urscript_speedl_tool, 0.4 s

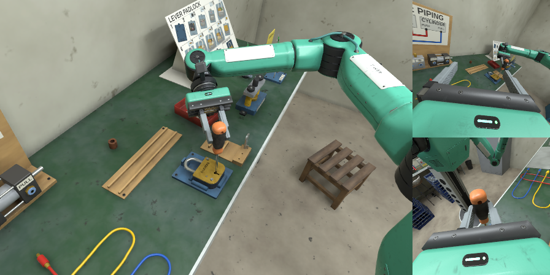R 62 475 492, 27 40 -88, -96 7 -26, 32. L -84 359 66, -22 7 97, 96 -15 23, 110. Base. Camera 675, 5 70 71, 100 -7 0

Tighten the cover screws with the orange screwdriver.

speedl(in_tool([-0.008, 0.000, 0.004, 0.00, 0.00, 0.00]), a=5) # right
rq_move(255) # right
speedl(in_tool([0.000, 0.000, 0.000, 0.00, 0.00, 0.00]), a=5) # left
rq_move(0) # left
set_base([0.000, 0.000, 0.000])
